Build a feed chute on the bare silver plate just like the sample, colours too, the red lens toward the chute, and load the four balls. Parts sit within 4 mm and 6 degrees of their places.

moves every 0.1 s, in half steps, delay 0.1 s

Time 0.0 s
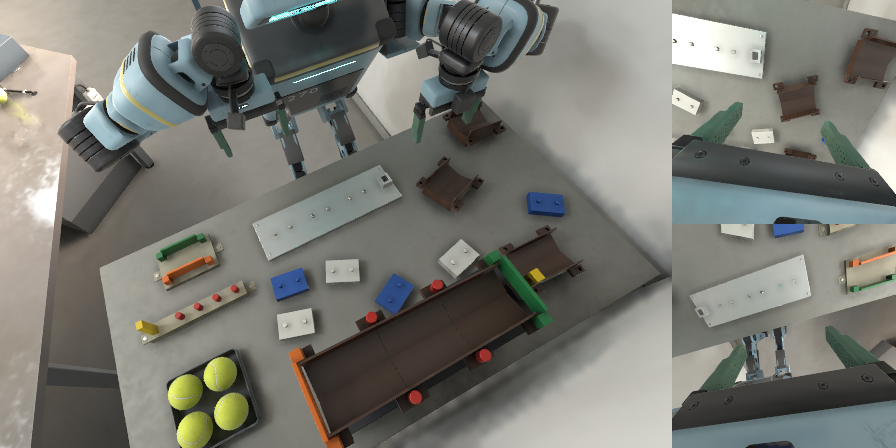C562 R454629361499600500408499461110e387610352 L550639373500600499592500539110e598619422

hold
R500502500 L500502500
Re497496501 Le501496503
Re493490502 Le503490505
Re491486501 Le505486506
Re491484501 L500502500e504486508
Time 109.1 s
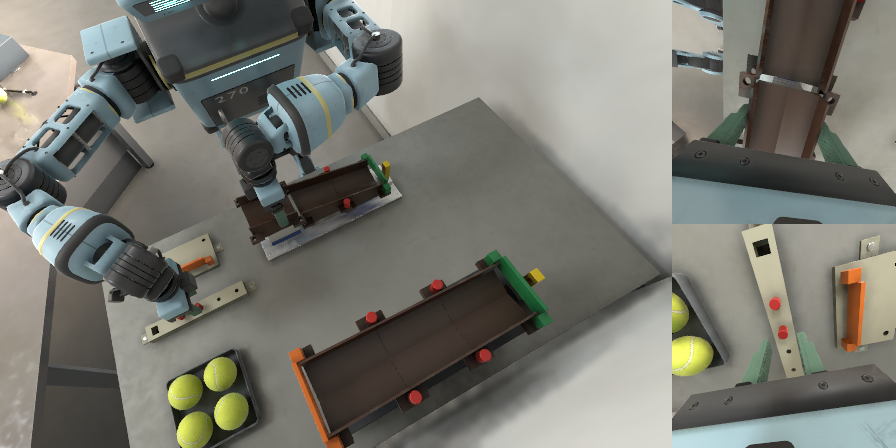C562 R410682294500600501455499589036e345624335 L457664344500600500545500411088e516611393

L507502504e509494505
L506504502e505492504
L502506501e503494503
L500506500
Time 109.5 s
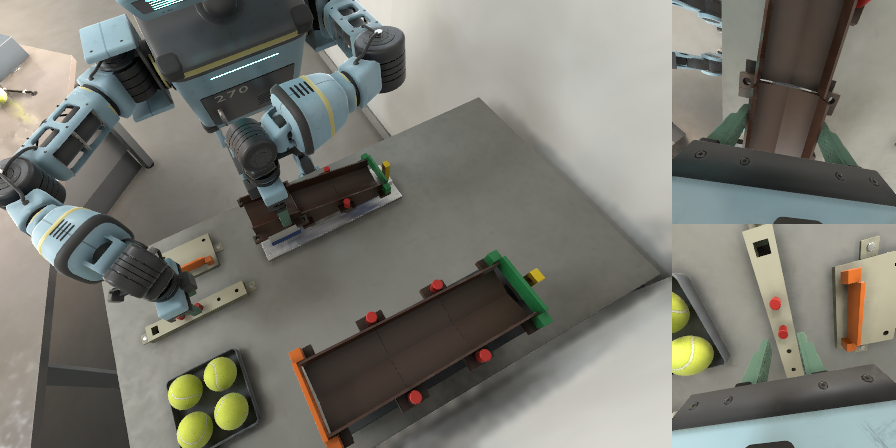C562 R410682294500600501455499589036e345624335 L458666344500600500545500411088e517610394

L500504500
L500506500
L502508501
L502510501e500498500
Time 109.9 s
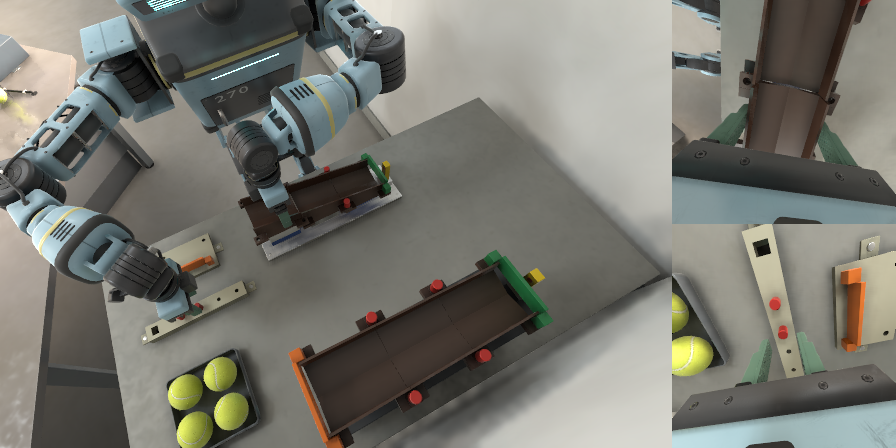C562 R410682294500600501455499589036e345624335 L458666344500600500545500411088e518611394

L502514501e502500501
L502518501e502502501
L500500500
R501500498
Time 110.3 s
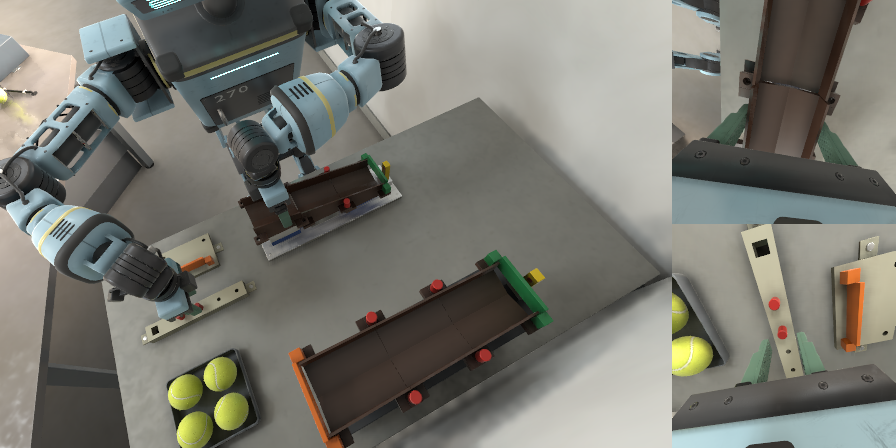C562 R410682294500600501455499589036e345623335 L459666344500600500545500411088e517609394

hold
L500498500
hold
hold
L500486500
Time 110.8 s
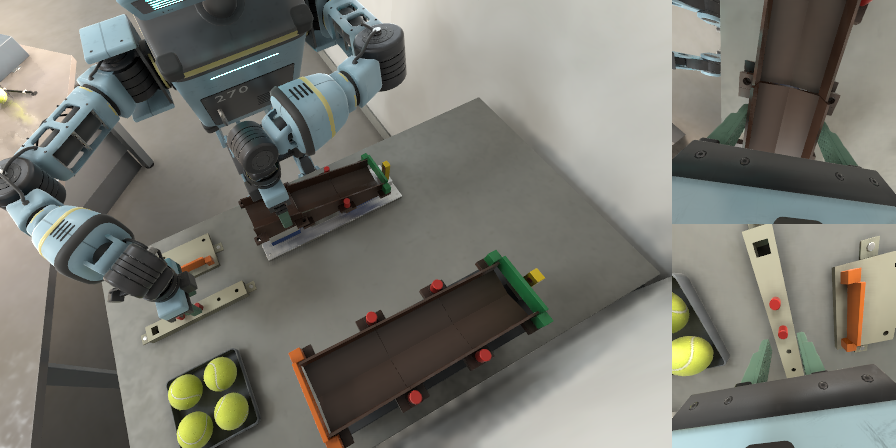C562 R410682294500600501455499589036e345623335 L459667344500600500545500411088e517609394

L498474499
L490478497
L483490493
hold
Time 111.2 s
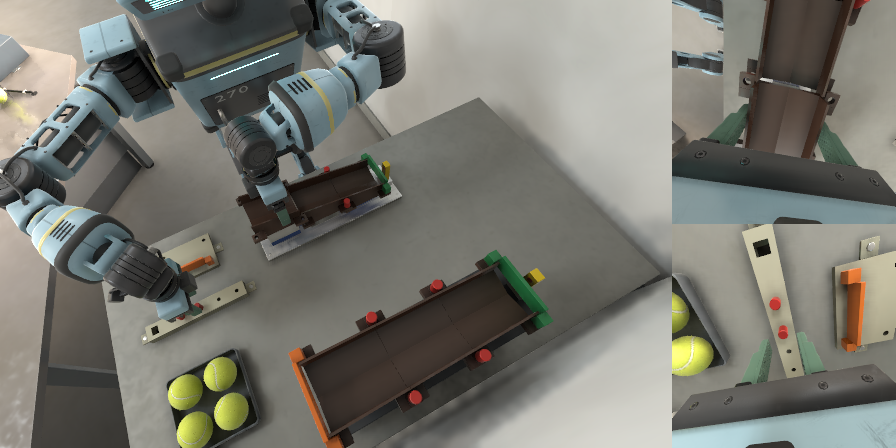C562 R410682294500600501455499589036e345623335 L457663344500600500545500411088e515608393

L496498499
hold
hold
hold
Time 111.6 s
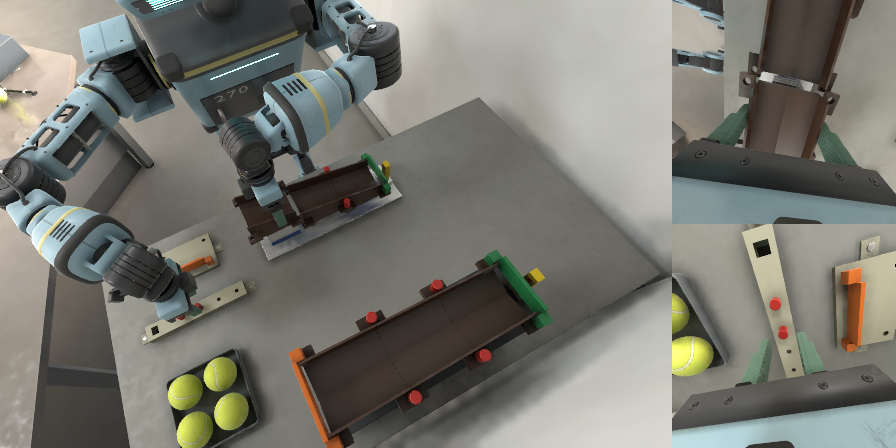C562 R410682294500600501455499589036e345623335 L456663343500600500545500411088e515607393

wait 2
L502500501
L503502503
L505504504
L506504502
L506502502
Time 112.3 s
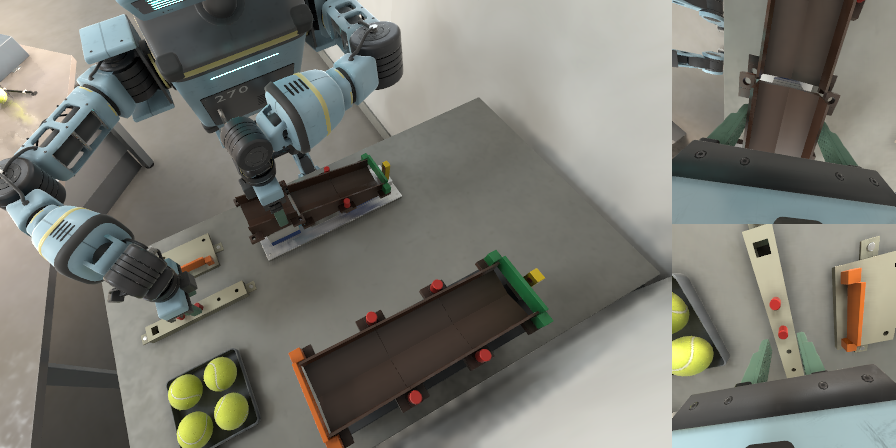C562 R410682294500600501455499589036e345623335 L457664344500600500545500411088e516608394

L505502504
L505504504
L503506503
L502506501
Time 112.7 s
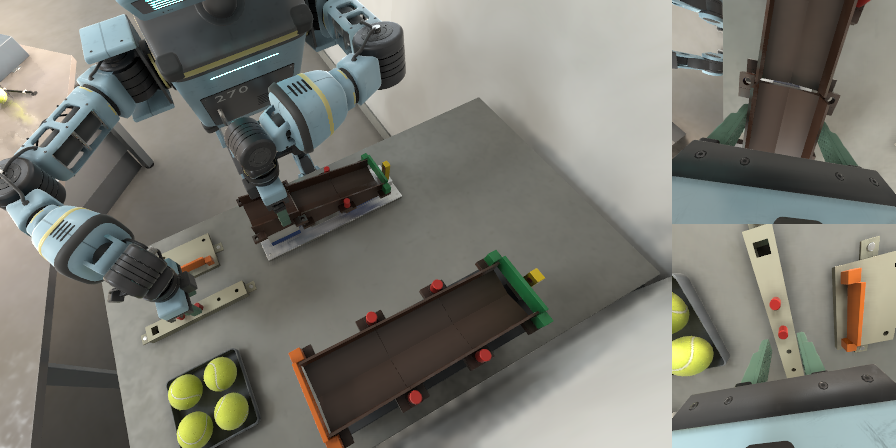C562 R410682294500600501455499589036e345623335 L458665344500600500545500411088e517608394

L502506501
L502506501
L500506500
L500506500
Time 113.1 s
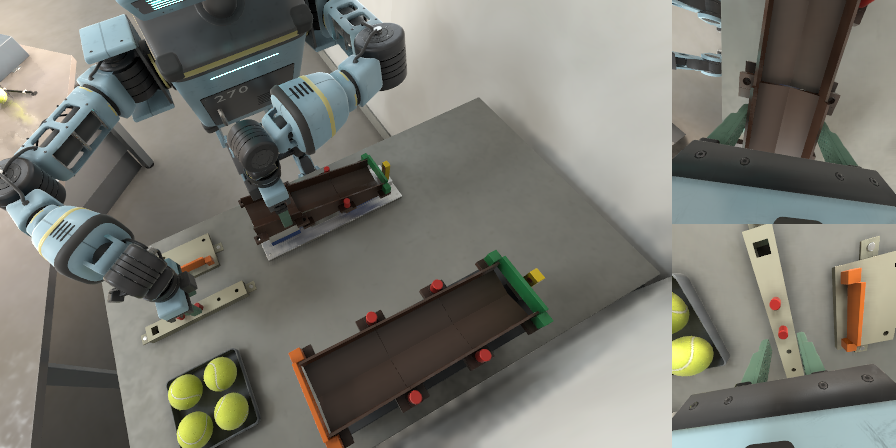C562 R410682294500600501455499589036e345623335 L459667345500600500545500411088e518609394

L500508500
L500508500
L500508500
L500508500
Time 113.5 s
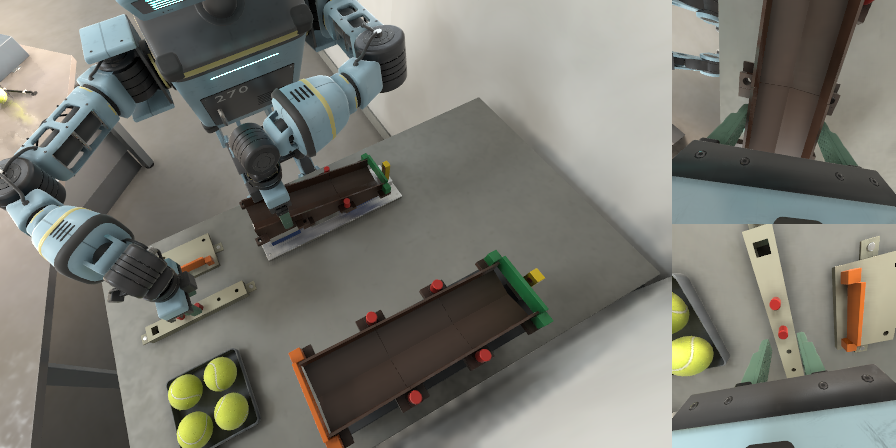C562 R410682294500600501455499589036e345623335 L459668345500600500545500411088e518610394

hold
hold
R500522500 L500506500502500501516
R500540500 L500502500
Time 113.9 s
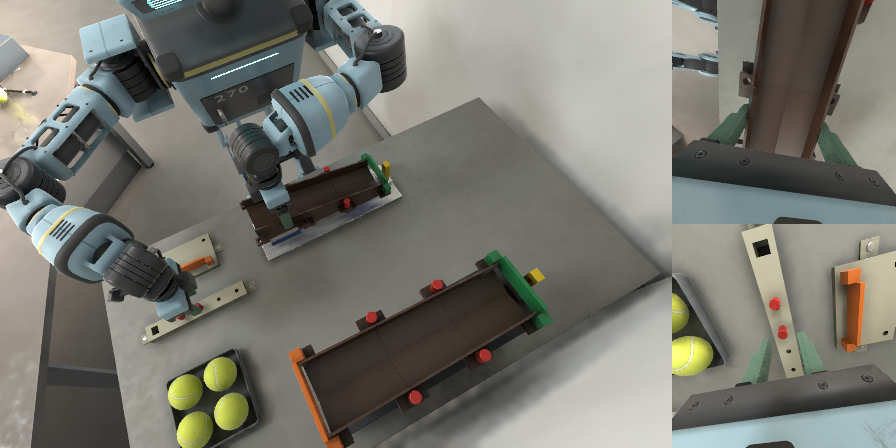C562 R410682294500600501455499589036e345623335 L459668345500600499545499411088e518610394

R500540500
R500528500
R500514500
hold
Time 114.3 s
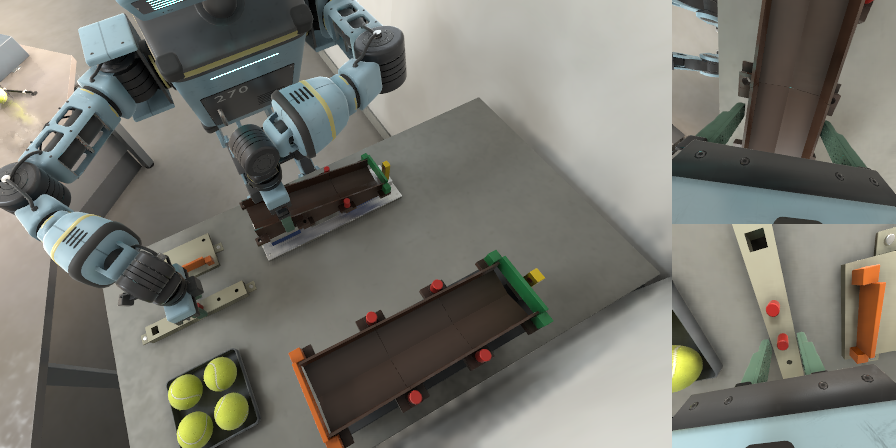C562 R410690294500600501455499589036e345627335 L459669345500600500545500411104e518610394

hold
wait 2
R500500500500500500464 L499478502
L503454503
L518436508
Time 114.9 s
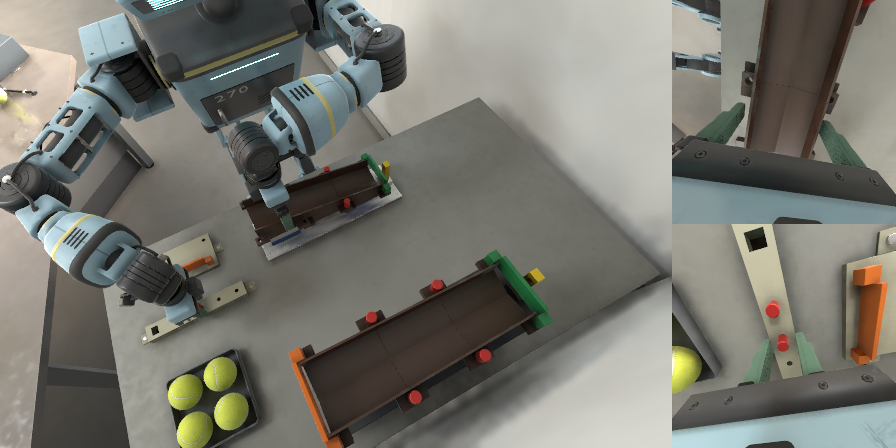C562 R410690294500600501455499589025e345627335 L459665345500600500545500411104e518610394

L540432519
L567450534
L591476545
L602492551
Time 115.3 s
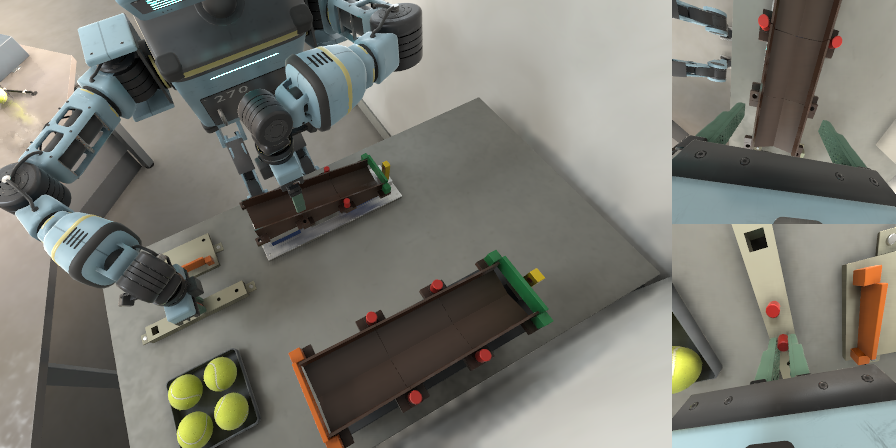C562 R410690294500600501455499589013e345627335 L472654352500600500545500411104e530603402

R500496500 L603496551500500500500
R500480500 L603498551
R500462500 L602500551
R500448500 L602502551
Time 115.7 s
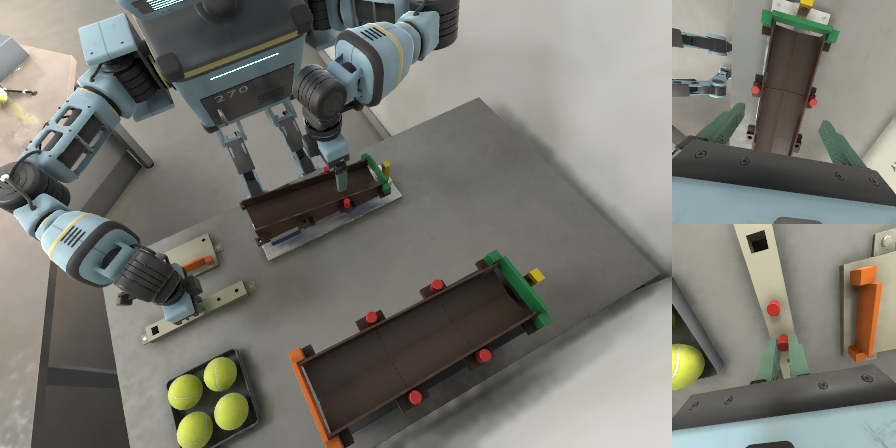C562 R410686294500600501455499589013e345625335 L495653363500600499545499411104e548604418

R501436503500494500500 L602504551
R506416508500480500500 L602508551
R512396516499466502500 L600514550e550514589
R524390531499454502500 L589528545
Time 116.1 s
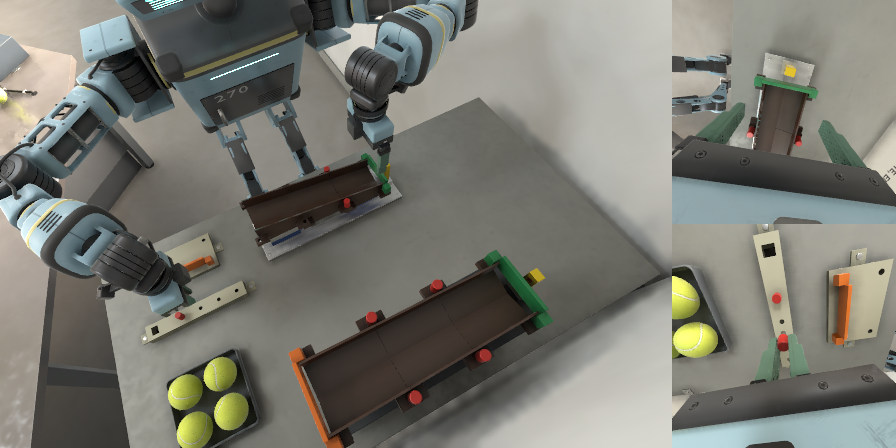C562 R411668296500600500443500582013e345619335 L517655374500600500545500411104e561608437

R534398546500444500500e517454499 L573540535
R547418565500442500500e521460498 L545542523
R557438579502442501500e528468496 L520532510
R564464589502440501500 L503520503
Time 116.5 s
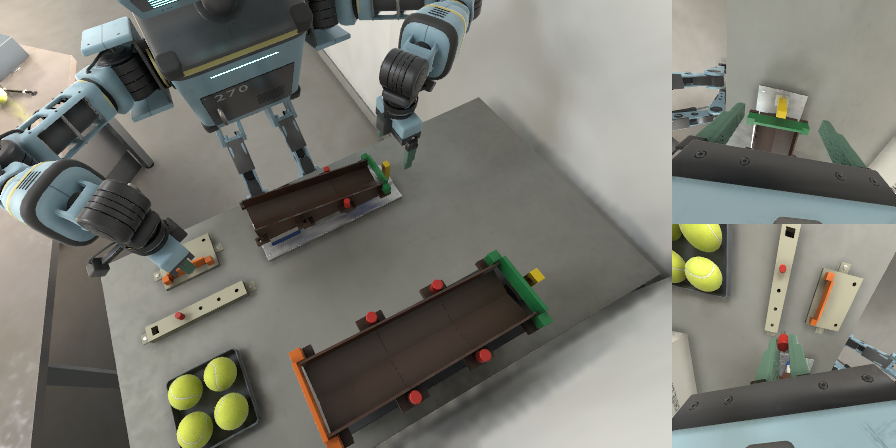C562 R421650309499600500414499551013e350610335 L528663380500600500545500411104e565613446

R569480595500440500500 L501504498
R570496597502442501500
R572500598502442501500
R572502598503442499500e565488493
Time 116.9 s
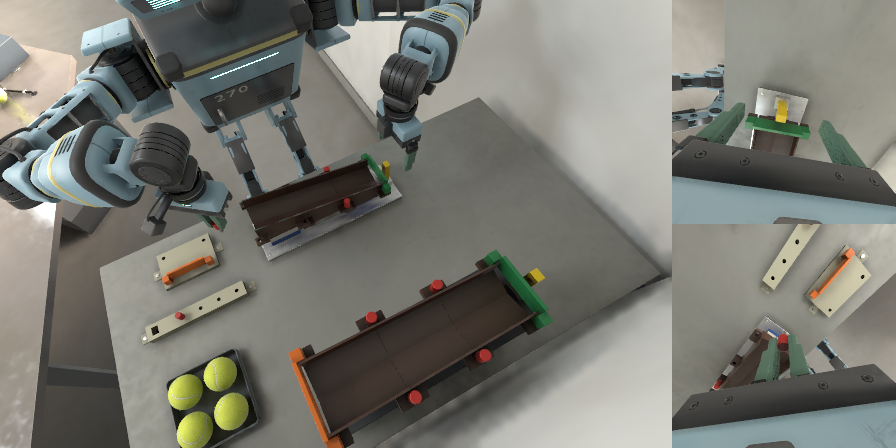C562 R436647330499600500400499509013e361608332 L528664379500600500545500411104e565613446

R570502597501442498500
R570502599501442498500
R570508597500446500500
R568522592502460501500
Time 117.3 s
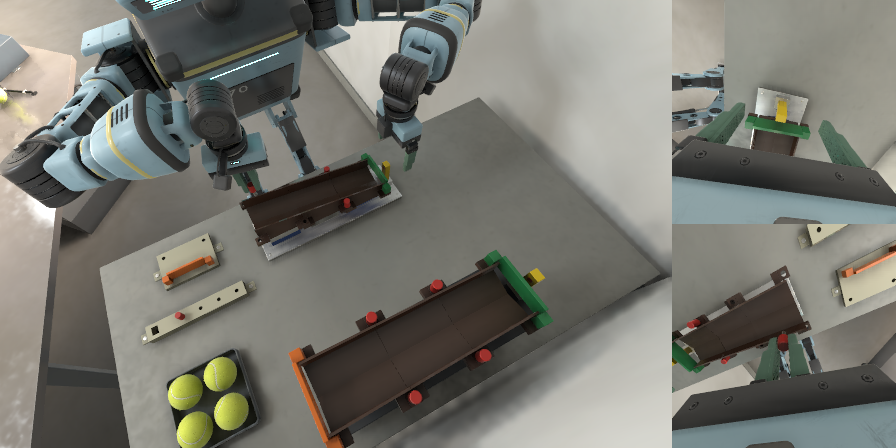C562 R451648351499600500406499466013e378607332 L528664379500600500545500411104e565613446

R558536581503474499500
R536552547501486498500e543518503
R512560516
R500546500
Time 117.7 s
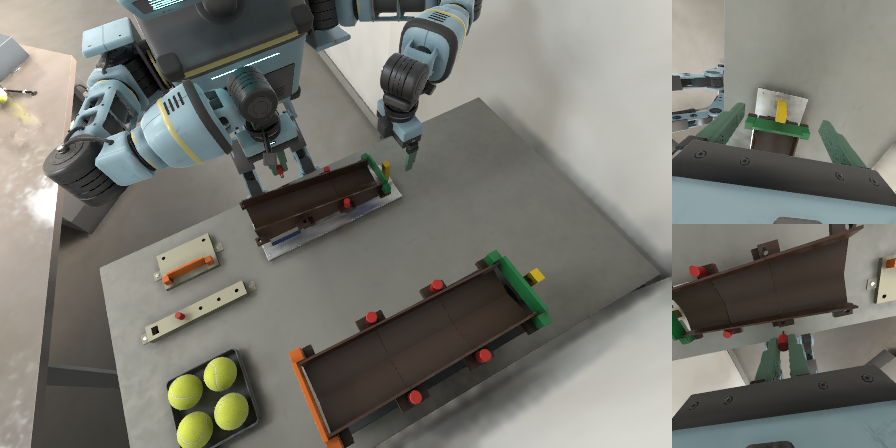C562 R459658363499600500411499454013e389611333 L528664379500600500545500411104e565613446

R499526497
hold
hold
hold
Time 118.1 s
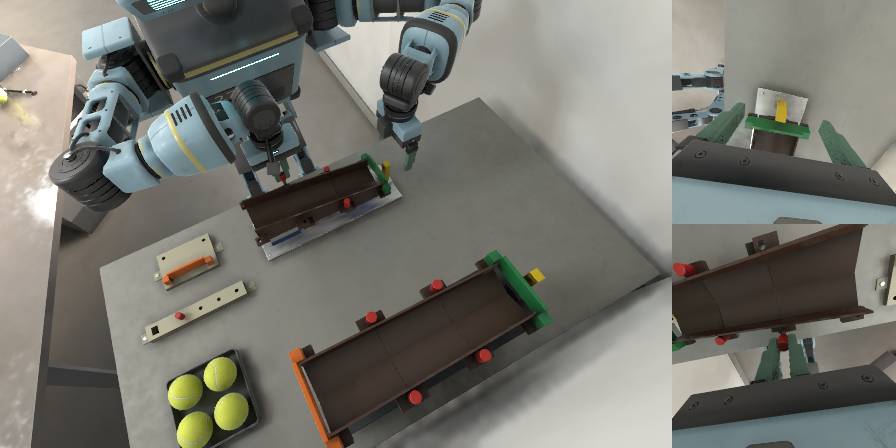C562 R459662363500600500411500454013e389613332 L528664379500600500545500411104e565613446

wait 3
R500502500
R501504498
R501504496
R503504497
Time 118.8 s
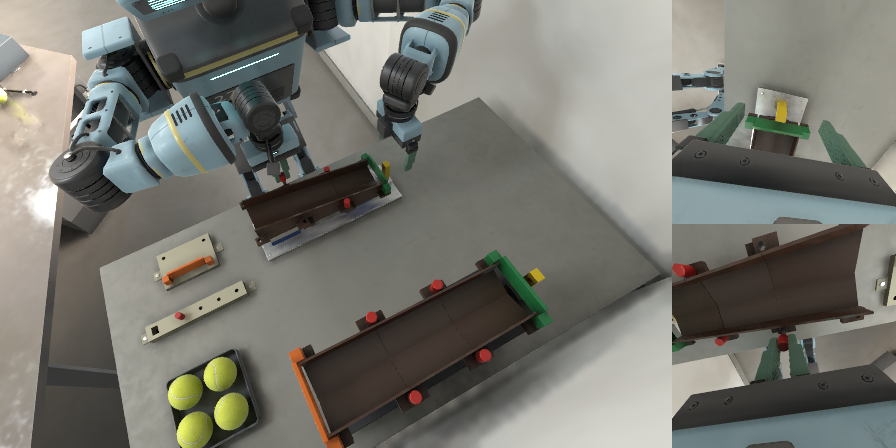C562 R459662362500600500411500454013e389613332 L528664379500600500545500411104e565613446

R503506497
R503508499
R500510500
R500510500
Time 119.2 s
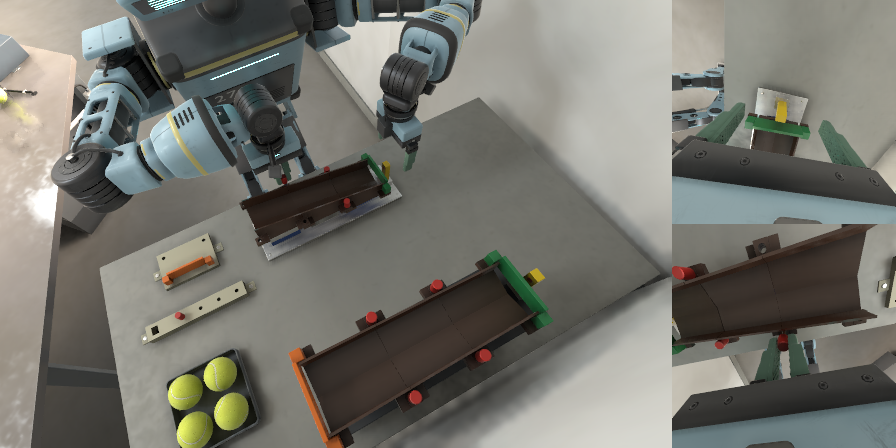C562 R460664362500600500411500454013e389614332 L528664379500600500545500411104e565613446

R500510500
R500510500
R500510500
R500510500
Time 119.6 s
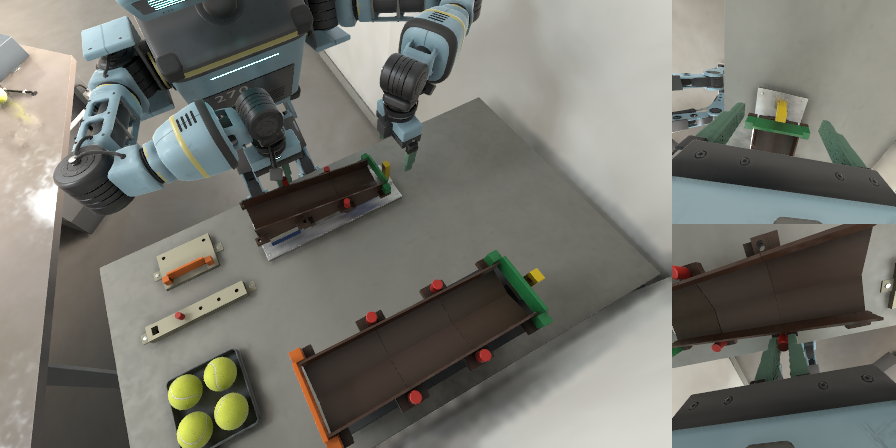C562 R460666362499600500411500454013e389615332 L528664379500600500545500411104e565613446

R500510500
R500510500
R500508500
R500508500
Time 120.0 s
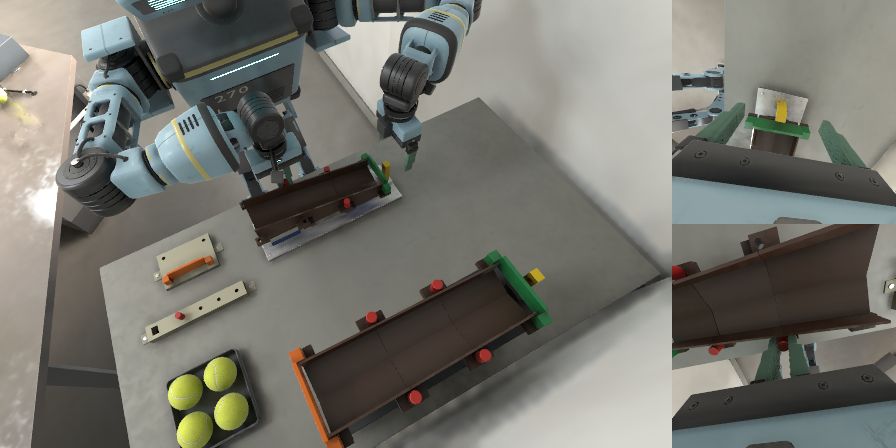C562 R460668362500600500411500454013e389616332 L528664379500600500545500411104e565613446

R500510500
hold
hold
R500502500500500500523
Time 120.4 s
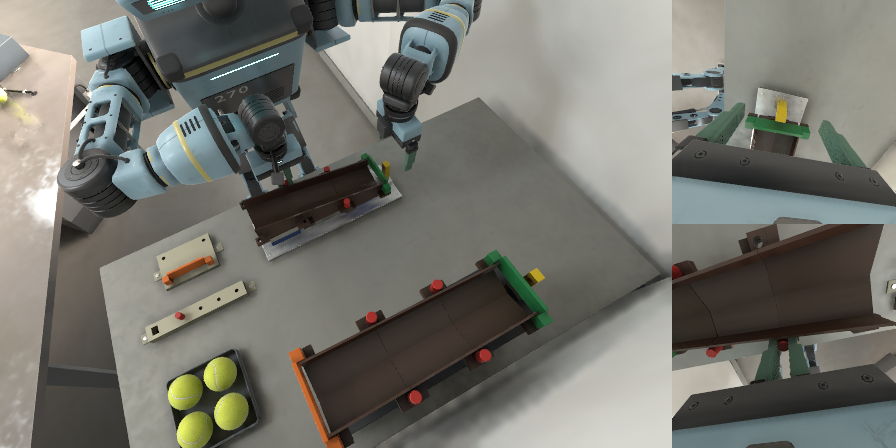C562 R460669362500600500411500454013e389617332 L528664379500600500545500411104e565613446

R500500500
hold
hold
hold
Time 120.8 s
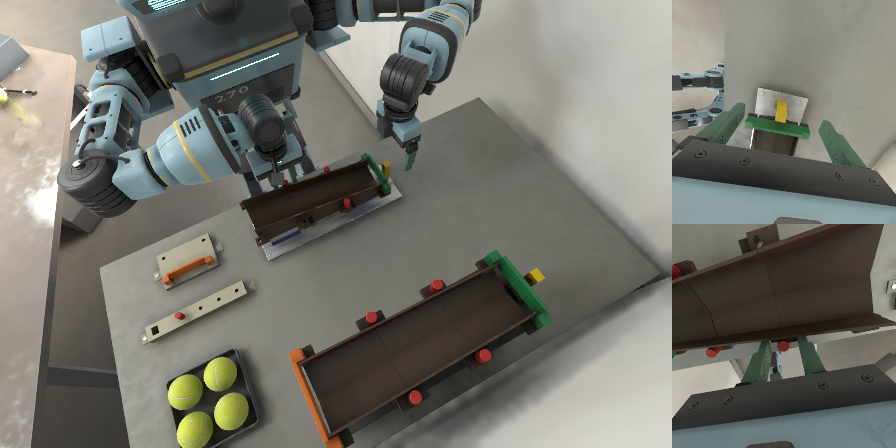C562 R460669362500600500411500454036e389617332 L528664379500600500545500411104e565613446

R500496500
R500478500
R497456497
R483438480500504500500
R467436458500510500500e456464499 Le500502500
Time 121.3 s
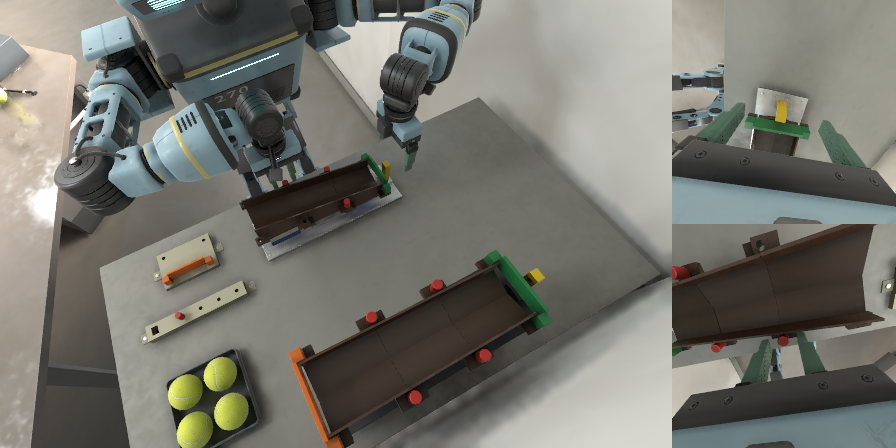C562 R459663361500600500411500455036e387613332 L528664379500600500545500411104e565613446

R447454435500524500500e428474496
R431478418500538500500
R424492409502548501500
R424498407499552502500
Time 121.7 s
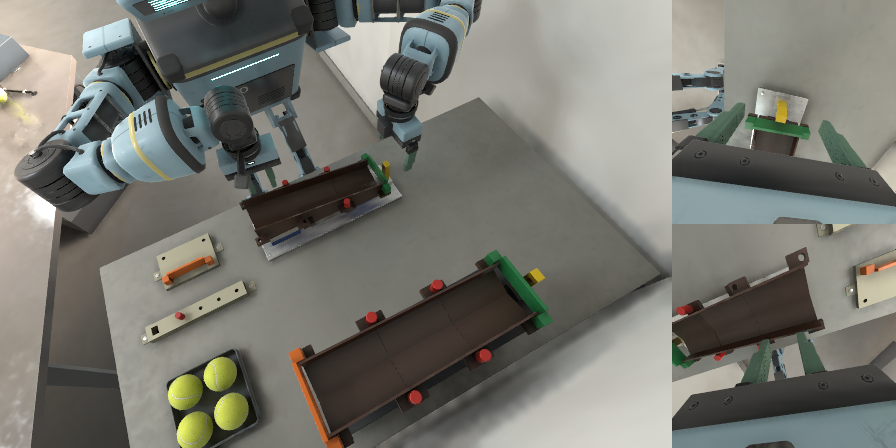C562 R447654346500600501403500475036e370610331 L528664379500600500545500411104e565613446

R424500407499554502500
R426500410500556500500e425500512
R424500409500556500500
R424500407499554502500
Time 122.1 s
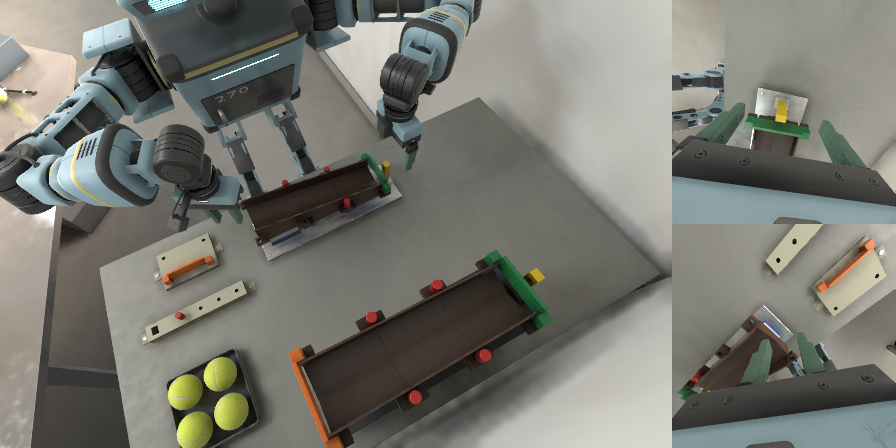C562 R433654329500600501401500511036e357611333 L528664379500600500545500411104e565613446

R424504407499554502500
R426506410500556500500
R427520412500556500500
R430536415497554501500
